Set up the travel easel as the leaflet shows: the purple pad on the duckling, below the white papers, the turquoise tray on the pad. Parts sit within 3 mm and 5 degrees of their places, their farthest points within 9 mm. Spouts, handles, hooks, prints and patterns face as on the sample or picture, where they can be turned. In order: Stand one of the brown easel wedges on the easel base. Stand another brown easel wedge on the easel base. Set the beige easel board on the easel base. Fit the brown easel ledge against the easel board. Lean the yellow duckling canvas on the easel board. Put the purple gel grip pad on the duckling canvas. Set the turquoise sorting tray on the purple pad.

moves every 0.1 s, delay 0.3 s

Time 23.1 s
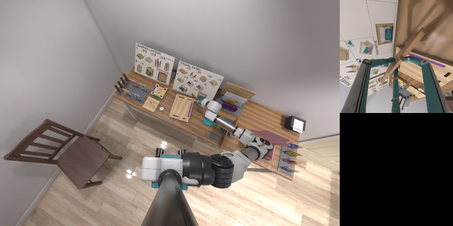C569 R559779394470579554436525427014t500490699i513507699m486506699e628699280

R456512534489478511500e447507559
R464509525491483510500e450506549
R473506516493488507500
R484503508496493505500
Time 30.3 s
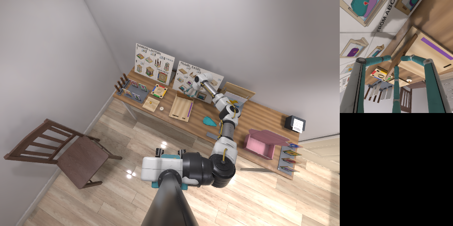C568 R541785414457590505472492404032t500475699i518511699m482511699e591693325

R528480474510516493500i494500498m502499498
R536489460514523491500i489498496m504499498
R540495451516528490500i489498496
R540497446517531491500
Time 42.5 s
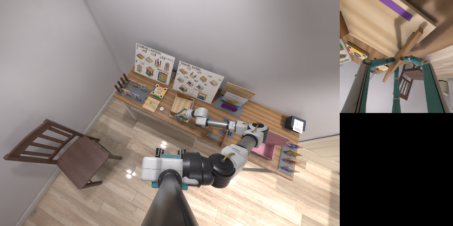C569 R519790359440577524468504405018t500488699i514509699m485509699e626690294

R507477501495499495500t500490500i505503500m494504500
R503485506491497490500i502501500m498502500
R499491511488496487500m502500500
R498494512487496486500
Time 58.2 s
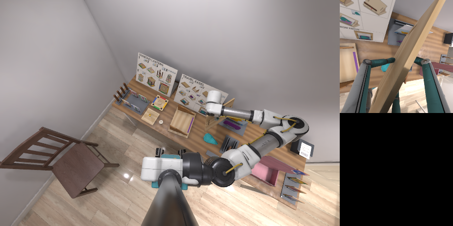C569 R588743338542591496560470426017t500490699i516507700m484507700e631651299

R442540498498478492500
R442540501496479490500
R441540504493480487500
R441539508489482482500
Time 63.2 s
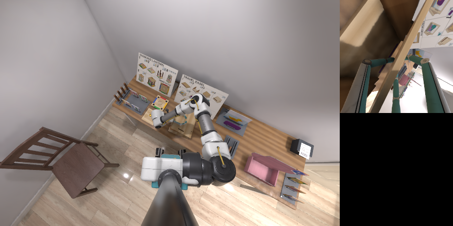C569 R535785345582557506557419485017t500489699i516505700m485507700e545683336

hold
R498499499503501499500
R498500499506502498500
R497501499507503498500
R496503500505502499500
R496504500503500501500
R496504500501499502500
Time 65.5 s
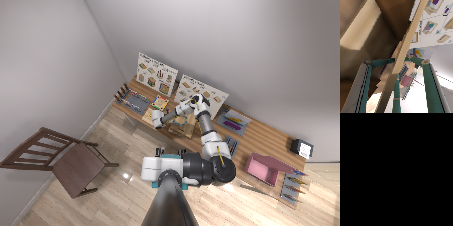C569 R535785345582557508557421479017t500491699i515509700m486512700e545683336

hold
hold
R499498499
hold
hold
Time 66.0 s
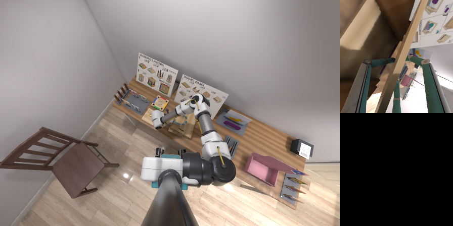C569 R535785345582557508557421479017t500491699i515509700m485510700e545683336

R498499499503501499500
R497500499506502498500
R497502499508502497500
R496502499508502497500
R497503499506501499500
R497504500503499501500
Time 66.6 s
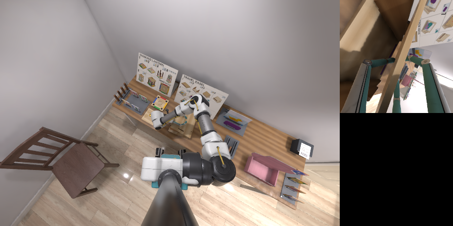C569 R535785345583555510555421474017t500490699i515509700m485510700e544685336

R497504500500498502500
R497503500499498502500
R497502499
R498502499500499501500m499496500
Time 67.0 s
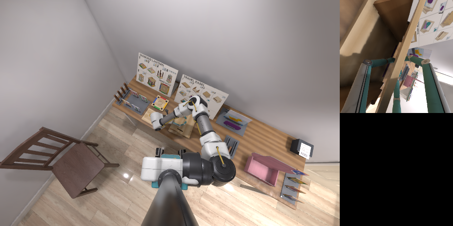C569 R534787346583554512555422471017t500491699i515509700m485511700e543686335

R498501499i501499499m499494500
Rt500508497i501498499
Ri501496498
R499499499t500506498i501494499
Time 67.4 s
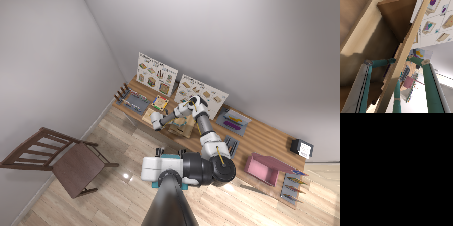C569 R534788346582555513557422472017t500494698i515511700m485514700e543686335

R500497499i500493499
R501494498
R502492498
R503491498i499501501m499495500
R502492499i498504502m499496500
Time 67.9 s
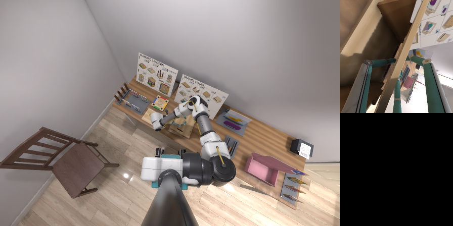C569 R534788346582556513557423472017t500492699i516508699m485512700e543686336

Ri497506502
Ri499502501
Ri500499499
Ri501497499
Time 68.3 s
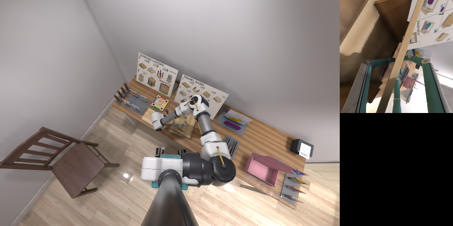C569 R535786345582556513557423472018t500491699i515510700m485512700e545684336

hold
hold
R499499499
hold
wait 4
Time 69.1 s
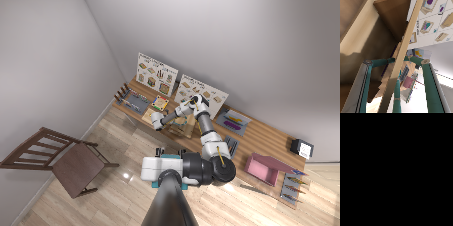C569 R535786345582556513557423472017t500491699i515509700m485512700e545684336

hold
R499499500498500500500
R499500500495500500500
R499500500492499500500
R499501500491499500500
R498502501492499500500
R498503501494500500500
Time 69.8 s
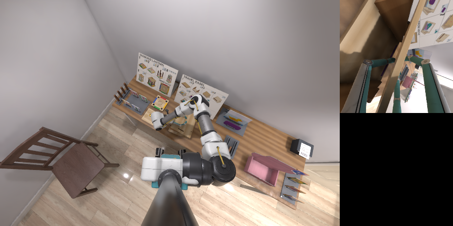C569 R535786345582556511557421476017t500491699i515509700m485512700e545685336

R497503501496500499500
R497503500
R497502500i502497499
Ri503496498
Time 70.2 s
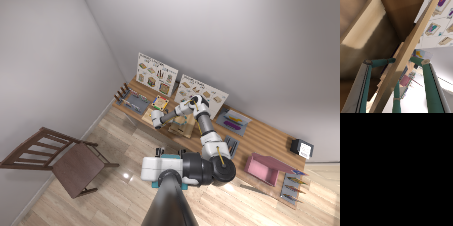C569 R534787346582557506557419484017t500492699i514510700m484510700e544686336

Ri503494498m500496499
Ri503492499
Ri502491500
hold
hold
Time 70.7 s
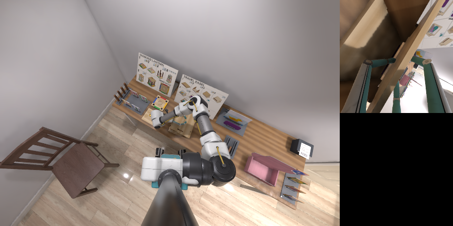C569 R534788346582556506556419484018t500492699i516510699m484510700e543686335

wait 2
R499499499t500504499i499500500m500498500
R498499500t500500499i499500500m500499500
R496495500499499502500t500499500i501500500m499500500
R491491502498498503500t500498500i503500500m498501500e500488504
R482484506499497507500t500498500m498501500
R471479510499497510500t500498500i503501500m497502500
R462475514500498511500t500487500i507504500m494503500
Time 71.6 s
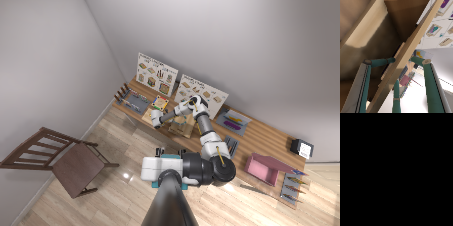C569 R533787346581558506558420485021t500490699i517511699m483511700e543685336

R457473517500499509500t500487500i506503500m496502499
R456473517500499506500i503501500m499500499
R459475515500499505500t500498500i499499500
R470480510501499506500i497498500
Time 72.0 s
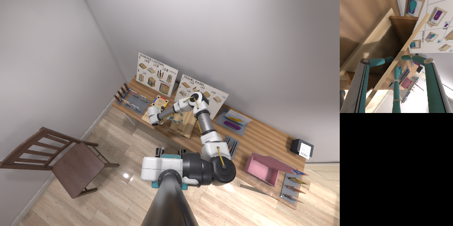C569 R521780351574567508568427487037t500478699i523514699m477513700e542678338

R483484506502499509500i498499500
R498486501505498516500
R509486497507496524500
R517485494508495530500
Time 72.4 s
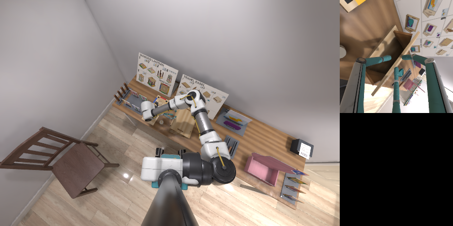C569 R510773355568573510573433488037t500476699i521512699m478513699e539673339

R522487491509496534500
R526491489509497536500
R530497487509499537500
R537505484506501537500
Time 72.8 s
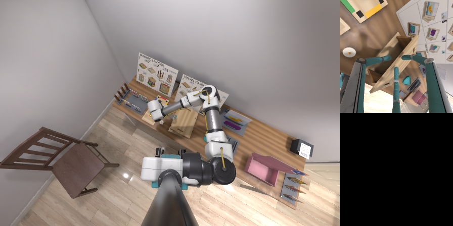C569 R513770355541589520591461487036t500476699i521512699m478513699e566665340

R543512482503502536500
R547518483497502531500
R547520484492501526500
R539518488490499519500
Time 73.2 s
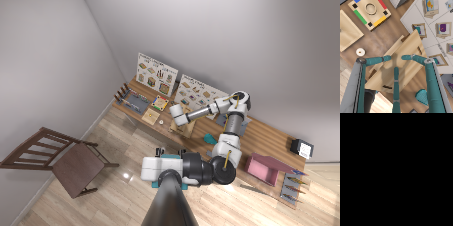C569 R521772351498596527599506485036t500476699i521512699m478513699e606667324

R528515492490498513500
R512514497493498508500
R500516500
R494516502
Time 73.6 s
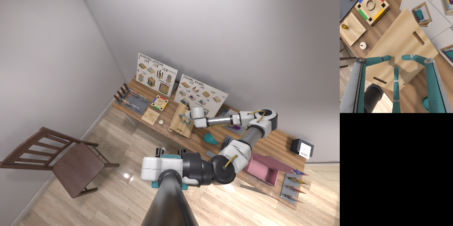C569 R533779347473595518594529483036t500476699i521512699m478513699e626667304

R493513502
R493511501
R492513499t500499501
R492512499t500499501
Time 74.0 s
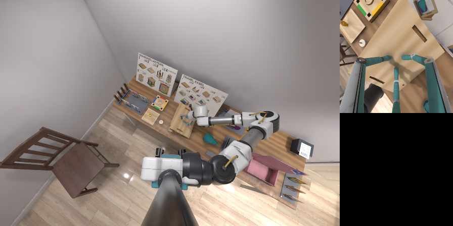C569 R533784347470594514593532483036t500477699i521512699m478513699e626668304

R493514498t500495502
R494515498t500493503
hold
R495514499t500498502i494496499m505496499
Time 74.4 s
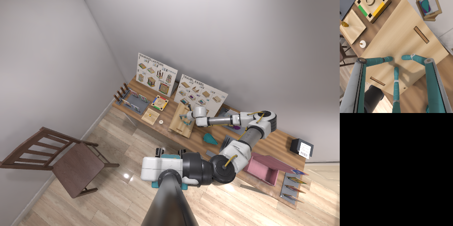C568 R531785348468594515593534484033t500481697i521513699m478513699e624670306

Rt500503500i488493497m511493497
Rt500508499i483490495m516490495
Rt500505500i489493497m511493497
Rt500500502i498498500m502498500
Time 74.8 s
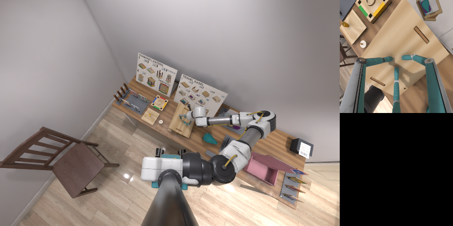C568 R529785349468594515593534484026t500482696i517510698m482511698e623671307

R501514497t500495504i506503503m495503503
R501514496t500493504i508504503m493504503
R500514495t500492505i509505504m491505504
Rt500492504i509506503m491505503
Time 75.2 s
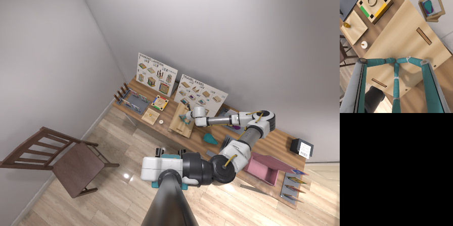C568 R529785349468593515593534484007t500487694i507504695m492504695e624671307

Ri509505503m491505503
Rt500492504i508505503m492505503
hold
Rt500492504i507504503
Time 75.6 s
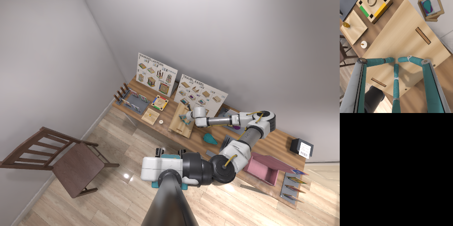C568 R529785348468593515593534484015t500485695i512507696m488506696e624671307

R499513497m493504503
R501508497t500491504i508505503m492505503
R503502496t500487504i511507503m489507503
R506492496499501498500t500486504i512508502m488508502
R509481495499502498500t500487503m491506501
R515477494500509498500t500490502m496503500
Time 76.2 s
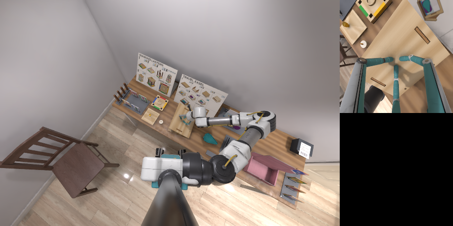C568 R530785347469594515593534484029t500481697i519510699m481511699e624670306

R522482491500517499500t500498500m499501500
R529492490500526500500
R534499489499533501500
R537502488498537501500t500501500
